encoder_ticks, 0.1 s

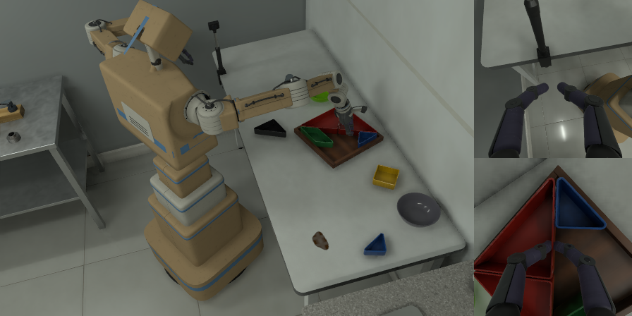R joints 96 31 -125 44 -55 11 -99, 578 -467 41, 28 -16 -95, -83 -53 -16, 0, tips 0 -7 145, 0 7 146. L joints 72 89 -75 116 -48 5 169, 405 396 119, 48 -38 -79, -62 -79 0, 14, tips 0 15 147, 0 -15 147. Torso joints 422. Base. Camera -535 -1168 1290, 40 56 -73, 73 -67 -11
3139,2395,626,2547,1427,2177,918,0,0,-7,145,0,7,146,2871,3062,1191,3368,1506,2104,3973,14,0,15,147,0,-15,147,422,0,0,2048

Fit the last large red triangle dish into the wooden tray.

3139,2396,627,2548,1428,2176,918,1,0,-10,145,0,10,146,2871,3062,1191,3368,1506,2104,3973,14,0,16,147,0,-15,147,422,0,0,2048
